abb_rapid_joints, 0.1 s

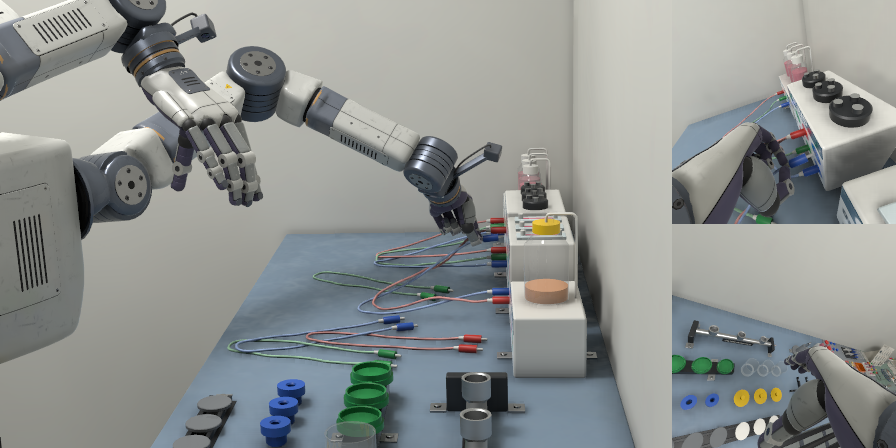R joints 124 8 -79 95 -92 101 -93, 445 77 345, 0 0 -100, 100 0 0, 96, tips 15 -12 123, 21 106 124, 4 106 125, -13 107 122, -28 104 102. L joints 10 111 -43 83 67 -64 134, 323 821 76, 25 26 -93, 60 -80 -6, 0, tips 17 -37 106, 19 -53 108, 7 -44 67, -10 -41 59, -21 -40 53. Torso joints 624. Base. Camera 1346 -791 614, -62 74 -25, 77 63 -5
T_ROB_R: MoveAbsJ [124.5,7.7,-78.9,95.2,-91.5,100.9,-92.9], vmax, fine, tool0;
T_ROB_R: g_MoveTo 96.0;
T_ROB_R: Set_thumb [14.9,-12.0,123.1];
T_ROB_R: Set_index [21.1,105.6,124.2];
T_ROB_R: Set_middle [3.9,106.3,125.3];
T_ROB_R: Set_ring [-12.5,106.7,121.6];
T_ROB_R: Set_little [-28.1,104.4,102.2];
T_ROB_L: MoveAbsJ [9.9,110.7,-42.7,82.9,66.7,-64.4,133.8], vmax, fine, tool0;
T_ROB_L: g_MoveTo 0.0;
T_ROB_L: Set_thumb [17.4,-37.0,106.5];
T_ROB_L: Set_index [19.5,-52.6,108.0];
T_ROB_L: Set_middle [6.8,-43.7,67.1];
T_ROB_L: Set_ring [-9.6,-41.1,59.1];
T_ROB_L: Set_little [-21.4,-40.2,53.4];
Set_torso [624.3];
Set_base [0.0,0.0,0.0];

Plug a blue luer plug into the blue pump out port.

T_ROB_L: MoveAbsJ [9.0,109.1,-40.1,80.9,66.1,-65.5,132.4], vmax, fine, tool0;
T_ROB_L: Set_thumb [17.6,-40.8,104.6];
T_ROB_L: Set_index [19.1,-49.2,106.2];
T_ROB_L: Set_middle [6.7,-43.7,66.6];
T_ROB_L: Set_ring [-9.8,-40.7,59.8];
T_ROB_L: Set_little [-21.1,-40.2,53.2];
